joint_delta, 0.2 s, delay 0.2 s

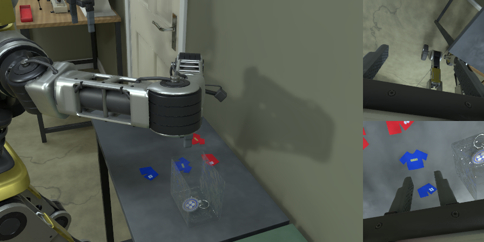R joints 108 68 -115 117 -87 80 -108, 381 -298 114, 0 0 -100, -42 -91 0, 36. L joints -30 130 36 104 123 -81 34, 414 299 262, 0 0 -100, 0 -100 0, 110. Torso joints 405. Base. Camera -170 -888 672, 57 63 -53, 76 -65 4

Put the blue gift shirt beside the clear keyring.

R435437468467453413545500 L500500500501500500500500
